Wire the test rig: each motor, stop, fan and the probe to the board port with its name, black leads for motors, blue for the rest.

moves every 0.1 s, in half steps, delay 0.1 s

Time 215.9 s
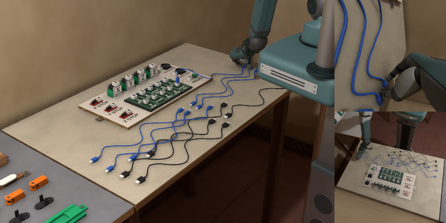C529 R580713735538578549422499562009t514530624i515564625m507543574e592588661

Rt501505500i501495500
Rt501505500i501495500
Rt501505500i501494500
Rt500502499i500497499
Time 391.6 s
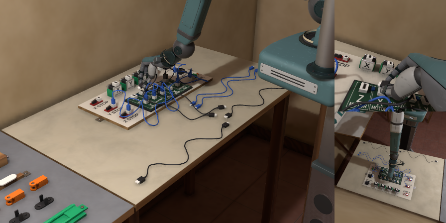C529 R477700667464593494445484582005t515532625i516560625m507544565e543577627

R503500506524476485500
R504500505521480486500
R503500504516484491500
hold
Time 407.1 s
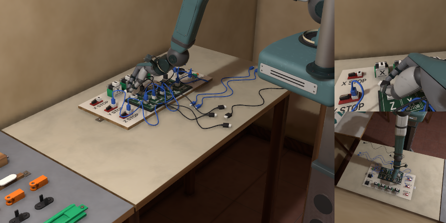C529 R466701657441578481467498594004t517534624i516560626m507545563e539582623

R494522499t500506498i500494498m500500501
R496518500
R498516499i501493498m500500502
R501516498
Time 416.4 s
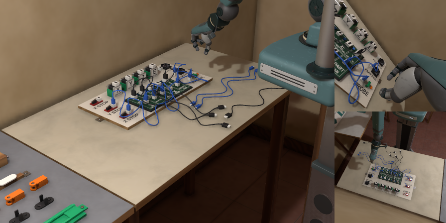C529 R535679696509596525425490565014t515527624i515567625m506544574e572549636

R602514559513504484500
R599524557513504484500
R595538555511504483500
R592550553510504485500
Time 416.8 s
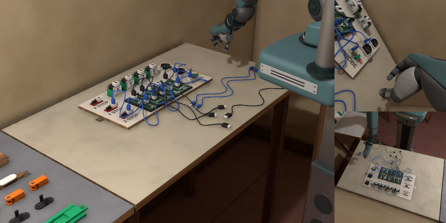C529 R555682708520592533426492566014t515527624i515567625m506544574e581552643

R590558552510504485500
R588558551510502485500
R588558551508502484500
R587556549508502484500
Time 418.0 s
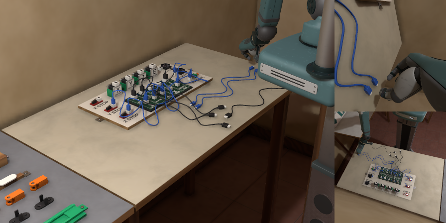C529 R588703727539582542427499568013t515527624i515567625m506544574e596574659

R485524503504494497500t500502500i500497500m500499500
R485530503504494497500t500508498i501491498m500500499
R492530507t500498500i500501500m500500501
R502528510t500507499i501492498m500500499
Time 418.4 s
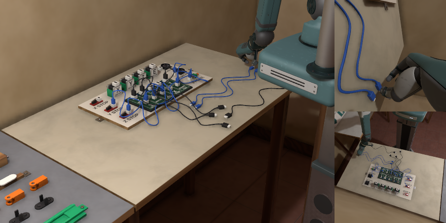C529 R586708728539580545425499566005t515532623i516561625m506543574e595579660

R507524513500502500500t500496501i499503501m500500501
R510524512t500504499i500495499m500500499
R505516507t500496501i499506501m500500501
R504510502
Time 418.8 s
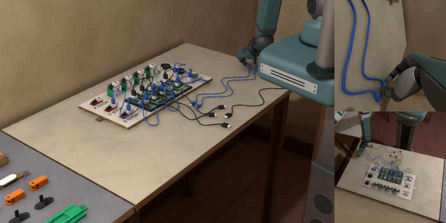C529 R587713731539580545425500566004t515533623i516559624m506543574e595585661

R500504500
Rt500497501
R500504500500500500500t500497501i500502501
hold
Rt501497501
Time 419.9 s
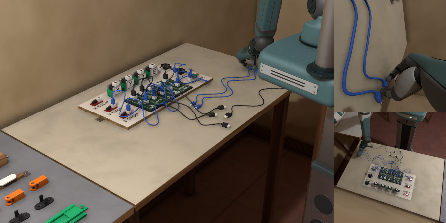C529 R587713731539580545425499566006t514531625i515562626m506543575e595586662

Rt501505500i501494500
Rt501505500i501493500
Rt501503499i501494498m500500499
Rt501508497i502490496m500500497
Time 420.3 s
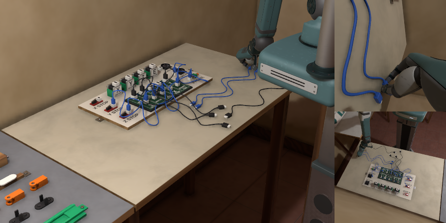C529 R587713731539580546425499566001t515535625i515560627m506543575e595586662

Rt501512495i502486494
Rt501513495m500500497
Ri502486495m500500497
Rt501512496m500500497
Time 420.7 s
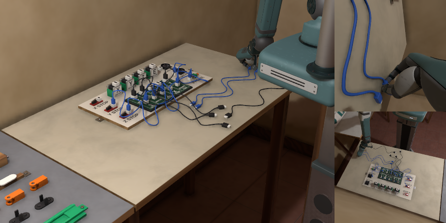C529 R587713731539580546425499566000t515536624i516559626m506544572e595586662

Rm500500497
R501498498
R501492498m500500497
R501478498t501510497i502488496m500500497
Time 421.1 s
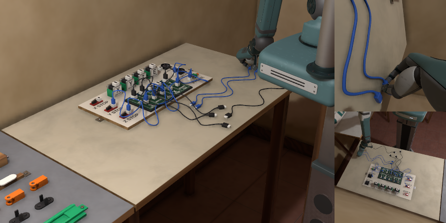C529 R587713731539580545425499566000t515537624i516559626m507544568e595586662

R500468500t501506499i501492498m500500497
R500474500t501505499i501493498m500500497
Rm500501499
hold
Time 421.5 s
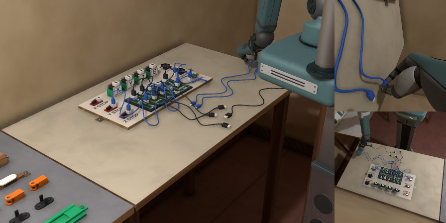C529 R587708731539580545425499566001t515535625i516558626m507544565e595581661

Rt501507498m500500501
R498498499
R483486489500496500500
R463470476500492500500
R442454460500488500500
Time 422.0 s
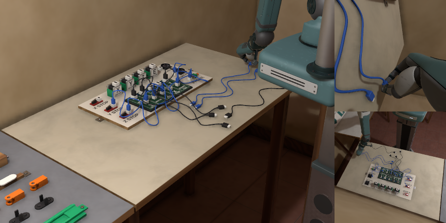C529 R586707730539580545425500566001t515535625i516558626m507544565e595580660

R428444453499486502500
R423438450499484502500
R423438450499484502500t501508497i501492497
R423440448499484502500t501510497i502490497m500501499
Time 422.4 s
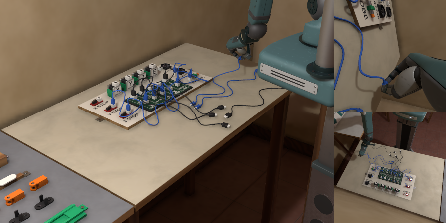C529 R573696721534580549419499558001t515535625i516558626m507544565e588568655

R421442449499484502500t501511497i502489497m500501498
R417450447499482502500t501512496i502488496
R414458445498480499500t502513496i502487495
R411472441498480499500m500500499
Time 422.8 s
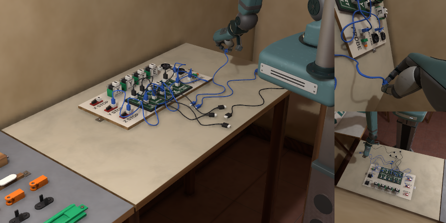C529 R556685711527581552412498548001t515536624i516558626m507545564e580557646

R408482440499480502500
R407492437499478502500t501511496i501488496
R406496439499478502500t501507498i501492498
R406496439497478501500t501506498i501493498
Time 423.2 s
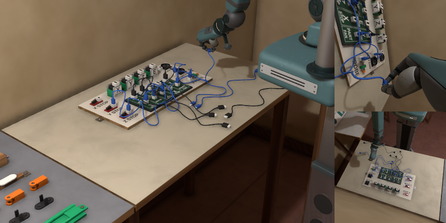C529 R538680699519581555406498535001t515536624i516558626m507545563e572552639

R404496438497478501500m500500501
R404496438499478502500t501507498m500499502
R406502439499480502500t501507498i501494498
R413522442499482502500
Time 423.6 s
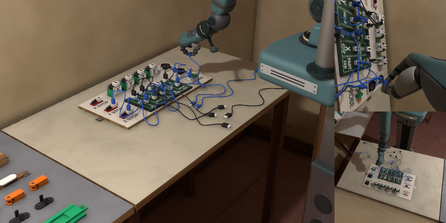C529 R519680687510582557402498520001t515535624i516558626m507545564e563552632

R422546447497484501500i501493498
R445576462497488501500m500500501
R468592479
R485584490500496500500t501508498i501491498
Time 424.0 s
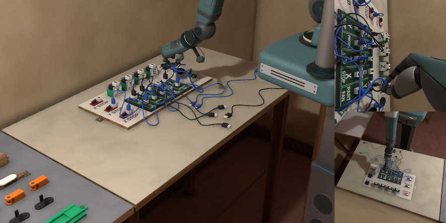C529 R504688677504583556400498509001t515535624i516559626m507544565e553560629

R492560494t501510497i501490497m500501499
R497532494t501508498i501492497m500501498
Rt501506499i501493498m500500499
R500500500i501494498
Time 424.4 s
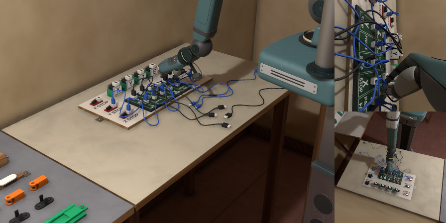C529 R502701676503583556400498507001t515536624i516558626m507545565e549572631

Rt501507498m500499501
hold
hold
hold
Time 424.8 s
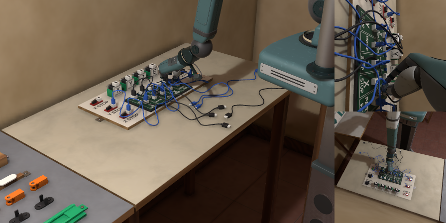C529 R502702676503583556400498507001t515536625i516559626m507544565e549572631

R501510503
R501520507502502501500
R500524509
R501520507500502500500
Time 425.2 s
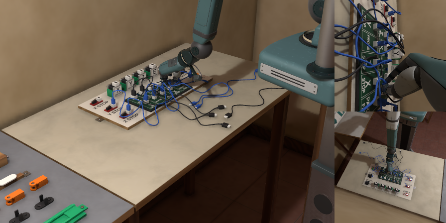C529 R502703676502582557400498507001t515536624i516559626m507544565e548574632

R501518503
R502516501
R501516498t502507498i501491497
R501514498t502508498i502490497
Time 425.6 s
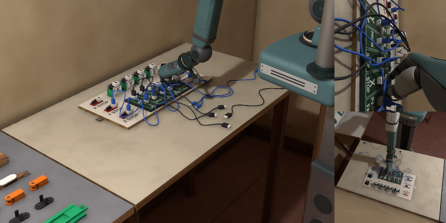C529 R502707677503582557400498508000t514536624i516559626m507544565e548577633

R501512498t503509497i502489496m500501499
R501508498t503510497i502488496m500501498
R501496498t504511497i502487496
R502486496497502501500t504512497i502486496
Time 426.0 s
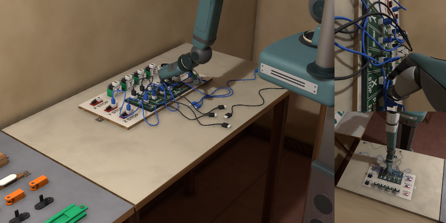C529 R502708677502582557400497508000t512536624i516558626m507545564e548578633

R505478496491508504500
R506472494484516509500t503509498i502490497
R506474494480520512500t502507498i501492497
R504478493479522514500i501492498m500500501
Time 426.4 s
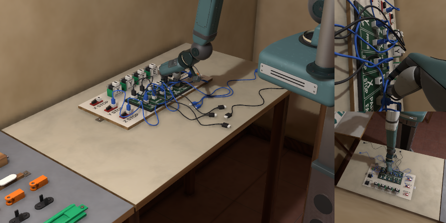C529 R502704676503585552401495514001t514536625i516558626m507545563e549574632

R501484494480524516500m500499502
R500490496480524516500
R497494496480524516500
R497496496482524517500
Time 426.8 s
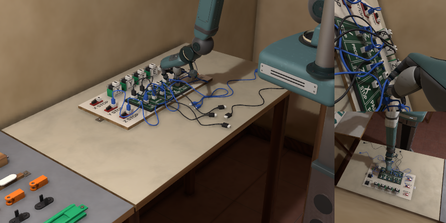C529 R503701674501592539406488531001t514535625i516558626m507544565e550570632

R496496495482524517500
R496498495483524518500
R496498495482522520500
R498500495482522520500
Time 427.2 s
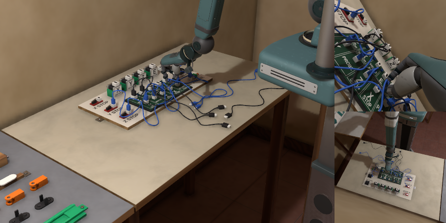C529 R502700673494596526414482548001t514535625i516558626m507544565e550570632

R501500494485520519500
R501502494487518516500
R500502496493510510500
R500500500497504505500
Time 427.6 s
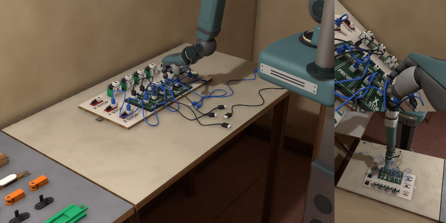C529 R501700672485597517425477562001t514535625i516558626m507544565e550570632

R500500500
hold
hold
R504504505t502509498i502491497
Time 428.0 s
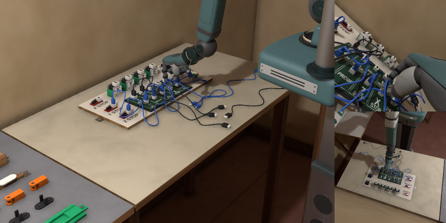C529 R501700671483597516427476564001t514535625i516558626m507544565e550571632

R505510507500502500500
R502512501500500500500
R494510494i501491497
R490510490500496500500
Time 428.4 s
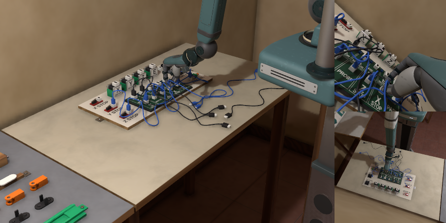C529 R501702672483597516427476564001t514535625i517558626m507544565e550572633

R489510492
R498508490
R506504489
R503502499
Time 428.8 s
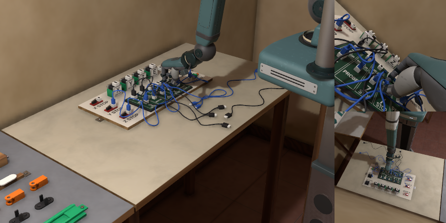C529 R500704670483597516426476563001t514535625i516558626m507544565e549574632

R494502506
R500502504
R508500498t502510497
R504500502m500500499
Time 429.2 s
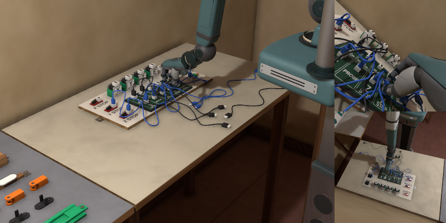C529 R500704670483597516426476563001t514535625i516557626m507544565e549574632

R496502507t502512497i502489497
R500502504t502513496i502488496m500501498
R509502500500502500500t502514495i502486495
Rt502516495i502484494
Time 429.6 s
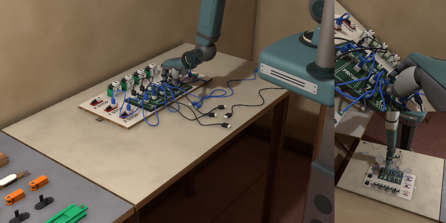C529 R500704670483597516426476563001t515535625i517557626m507545564e549574633

R503504504t502517495i502483494
R501502507496500495500
R502500510491502491500
R505498512490502488500t502517494
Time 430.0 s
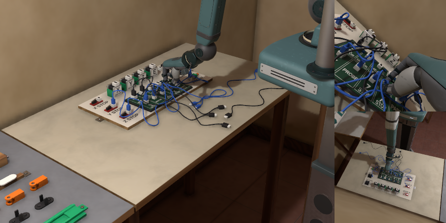C529 R501704671485598515426479564000t515536625i516557626m507545563e549574633

R507498513490502488500
R507500513489502487500
R506502514489502487500
R508502515490502488500
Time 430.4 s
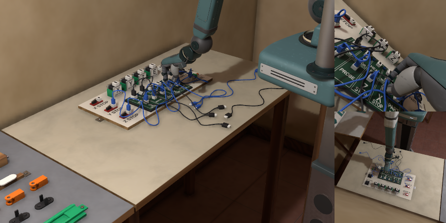C529 R501703672493599508426489566000t515536625i516558626m507545563e550571633

R509504514490500488500
R510504512500492487500
R510506507508484489500
R506506506503494495500
